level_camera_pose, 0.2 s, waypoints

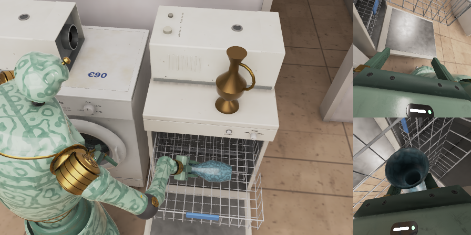R 99 1376 822, 70 64 32, 11 -54 84, 50. L -316 1397 810, 74 61 -28, -22 -17 -96, 110. Camera 1420, 0 77 64, 100 -1 0
R525844455570564532511446584050 L421849453574561472478483404110

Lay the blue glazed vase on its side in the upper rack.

R525845455569565532512446584040
